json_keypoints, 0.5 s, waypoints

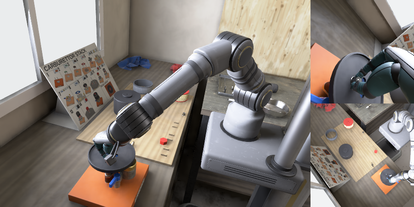R 442 344 967, -5 -16 -99, 95 -31 1, 2, tips 12 29 104, 13 48 105, 5 38 53. Base. Camera 209 779 1430, 21 -84 -49, -95 -29 9
{"arm": {"points": [447.8, 363.6, 1085.1, 431.6, 347.3, 966.8, 452.3, 340.4, 967.0], "thumb": [12.1, 28.6, 103.9], "index": [13.3, 48.0, 105.2], "middle": [5.1, 38.2, 53.0]}, "base": [0.0, 0.0, 0.000]}

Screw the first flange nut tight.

{"arm": {"points": [454.7, 360.3, 1085.2, 433.8, 350.5, 967.0, 449.1, 337.6, 967.1], "thumb": [16.8, 51.5, 94.0], "index": [18.0, 26.6, 95.0], "middle": [5.1, 38.3, 53.0]}, "base": [-0.1, 0.0, 0.000]}
